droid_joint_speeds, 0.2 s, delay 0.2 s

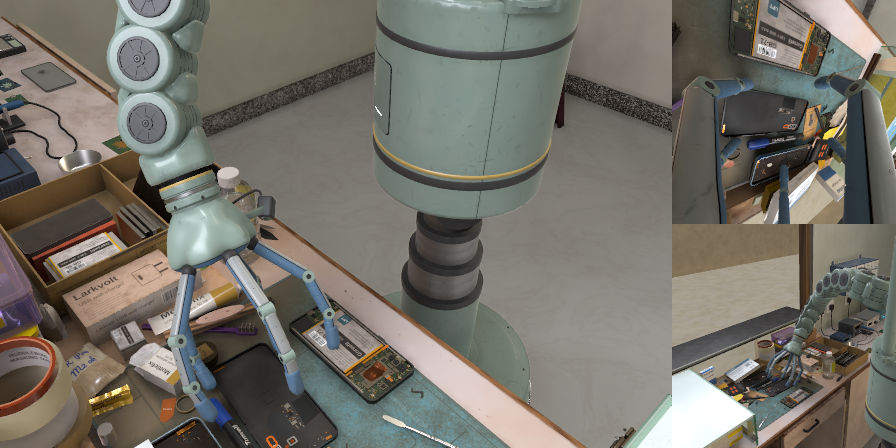R joints -70 25 29 15 27 17 -90, 323 459 53, -31 49 -82, 15 87 46, 145, tips 0 -79 191, 76 -25 192, 46 64 192, -46 64 192, -75 -24 192. Torso joints 209. Camera 270 899 598, -5 -78 -62, -100 7 -1

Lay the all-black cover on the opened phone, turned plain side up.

[-0.02, 0.02, 0.00, -0.02, 0.06, 0.01, -0.03, 0.20, 0.000, 0.000, 0.000, 0.000, 0.000, 0.000, 0.000, 0.000, 0.000, 0.000, 0.000, 0.000, 0.000, 0.000, 0.000, 0.000]
